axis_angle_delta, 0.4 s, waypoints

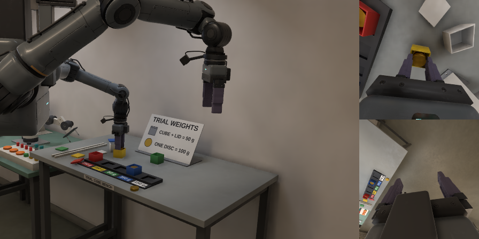R 590 -152 419, 0 0 -100, 0 -100 0, 94. L 346 668 57, 0 0 -100, 42 91 0, 35. Base. Camera 290 -1176 595, 19 96 -20, 98 -19 5

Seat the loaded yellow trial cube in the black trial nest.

right position: 0.0 0.0 0.0
left position: 0.0 0.0 0.0; rotation: 0.21 -0.96 0.19 0.1; gripper: 6.4
base: 0.0 0.0 0.0
